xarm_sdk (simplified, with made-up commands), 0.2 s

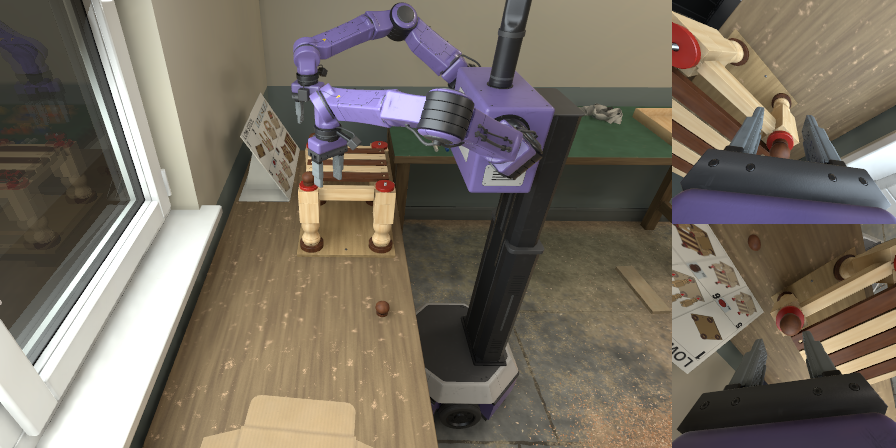R 584 -164 328, 0 0 -100, -95 32 0, 52. L 513 153 297, 1 0 -100, 77 64 1, 55. Base. Camera 472 1174 897, 2 -80 -60, -100 -2 0
right.set_servo_cartesian([584.1, -164.3, 328.3, -180.0, -0.2, -108.5])
right.set_gripper_position(467)
left.set_servo_cartesian([513.1, 152.8, 296.6, 179.6, 0.0, 129.8])
left.set_gripper_position(494)
base.move(0.0, 0.0, 0.0)

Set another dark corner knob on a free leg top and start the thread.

right.set_servo_cartesian([583.8, -164.3, 328.1, -179.9, -0.2, -108.4])
left.set_servo_cartesian([497.7, 165.5, 288.9, 179.9, -0.1, 147.8])
